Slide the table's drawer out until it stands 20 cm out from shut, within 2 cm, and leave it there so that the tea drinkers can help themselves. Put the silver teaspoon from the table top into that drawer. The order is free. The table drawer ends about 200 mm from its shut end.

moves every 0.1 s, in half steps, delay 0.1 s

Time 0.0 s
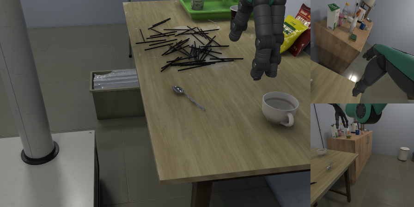C534 R541566379500600500515500401119t521486652i530630654m506630655

hold
R488510501504502498500t500506501i500494501m500494500
R472526504510504495500t500511501i500489501m500488500
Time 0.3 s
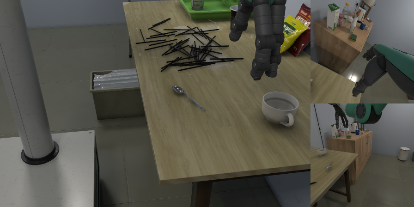C534 R541566379500600500515500401119t521487652i530629654m506630655

R454542505516504493500t500511501i500488500m500488500
R439554506521506491500t500512500i500489500m500488500
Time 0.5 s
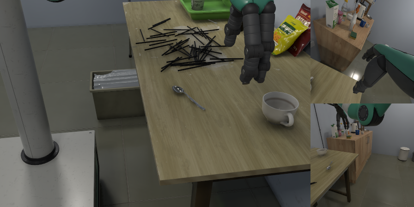C534 R537570379503600505514505401105t522495653i530620655m506621654

R427566507527508488500t500512500i500489500m500488500
R419574509531508486500t500512500i500488500m500488500
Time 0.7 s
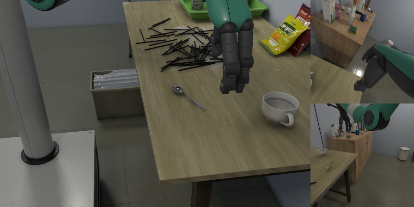C534 R530577381507599514511513402091t522502653i530613655m506614654

R411578512533510486500t500512500i500489500m500488500
R409578514535514488500t500511500i500488500m500488500
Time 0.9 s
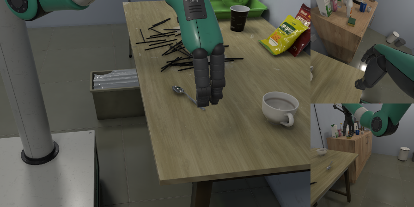C534 R521585382513596526509524403076t522509653i530605655m506606655

R407578516537516488500t500510500i500488500m500488500
R409578520537516490500t500509500i500488500m500488500
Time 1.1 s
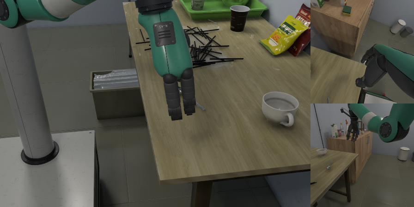C534 R511594384519591537505537407061t522516653i530598655m506599655

R408580524537518490500t500509500i500488500m500488500
R414582527539522490500t500509500i500495500m500495500
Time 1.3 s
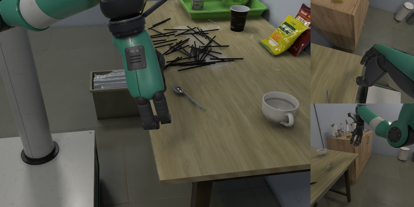C534 R500602388526584548501550413048t521522653i530590655m506591655

R420586535541524491500t500509500i500495500m500495500
R429590544543524487500t500501499i500496499
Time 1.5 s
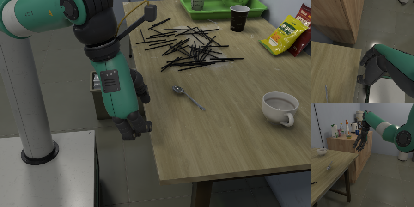C534 R491611391534574558496563422039t521527653i530586655m506587655

R443590550545524483500t501508498i500490498m500494499
R456590557545524479500t500503500i500499500m500498500
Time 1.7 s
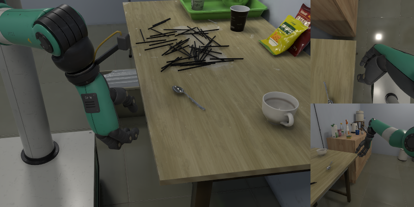C534 R484621397544561566494576435034t522530653i530583654m506584655

R470586562544526477500t500507499i500498499m500498499
R480582563542528477500t499498501i500504501m500501500
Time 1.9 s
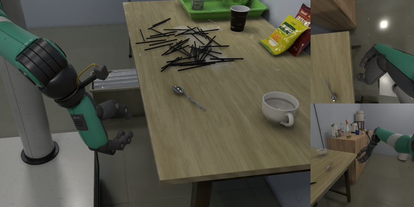C534 R481630404555544571495586450027t522534653i530580654m506582654

R488580565542526477500t500499501
R492576570542526477500
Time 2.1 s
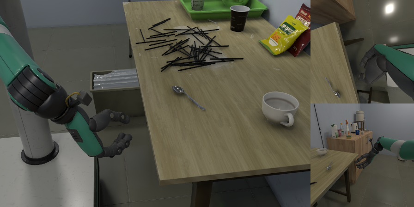C534 R479638411566527571499594465028t522534653i530581654m506582654

R496568570541526479500
R496564570539526480500
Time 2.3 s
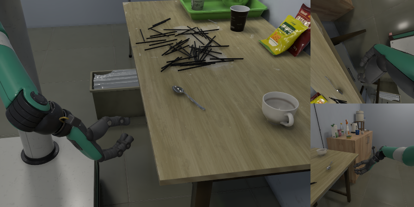C534 R479646419574509567505598481029t522533653i530583655m506583654

R496554562535522484500
R497542554529518488500
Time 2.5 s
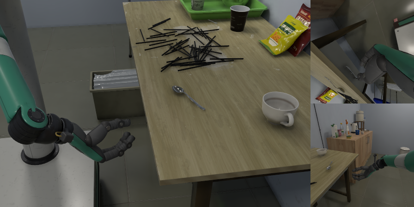C534 R479652426580493559512599496029t522533653i530583655m506583654

R497530540521514491500
R498520528514510495500
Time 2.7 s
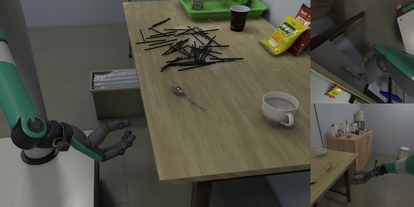C534 R478655431583483553516599505029t522533653i530583655m506583654

R499510516508506499500
R499504508
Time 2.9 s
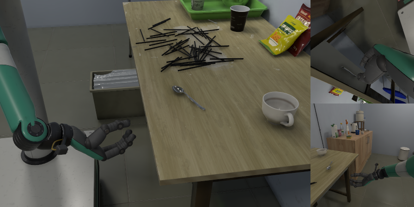C534 R478657433585479549518598510029t522533653i530583655m506583654

hold
R500500500500500500500
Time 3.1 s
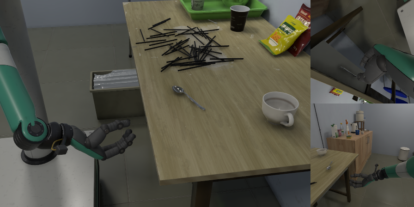C534 R478657434585479548518598510029t522533653i530583655m506583654

hold
hold
R504500500
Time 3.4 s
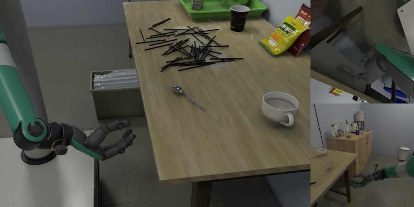C534 R478657434585479548518598510029t522533653i530583655m506583654

R520496501
R538492502
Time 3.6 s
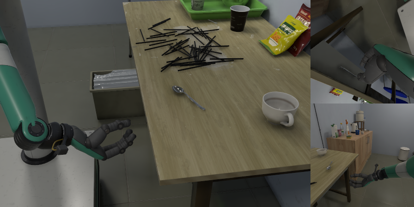C534 R479657434585479548518598510029t522533653i530583655m506583654

R552490505
R560490506
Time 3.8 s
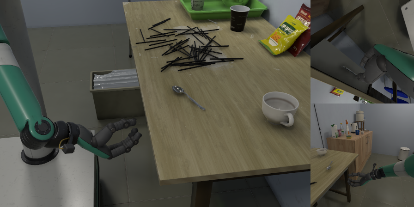C534 R484656434585479548518598510029t522533653i530583655m506583654

R564492506500498500500
R564494508
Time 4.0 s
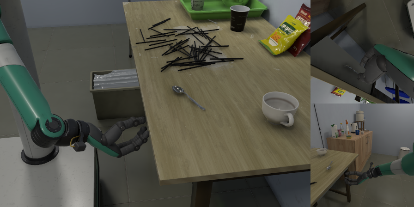C534 R491655435585479548519598510029t522533653i530583655m506583654

R556496508
R544498505
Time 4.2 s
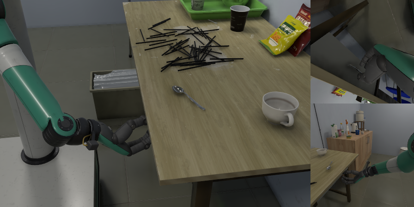C534 R498655436585479549519598511029t522533653i530583655m506583654

R532500504
R524500504
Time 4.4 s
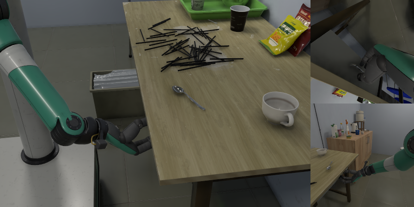C534 R503654437585479549519598511029t522533653i530583655m506583654

R512500501
hold
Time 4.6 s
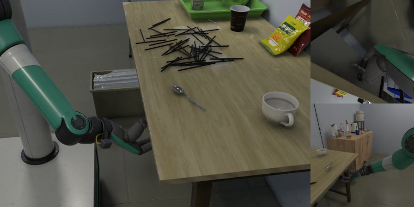C534 R505654437585479549518598510029t522533653i530583655m506583654

hold
Rt500504500i500497500m500498500
Rt500506500i500495500m500496500
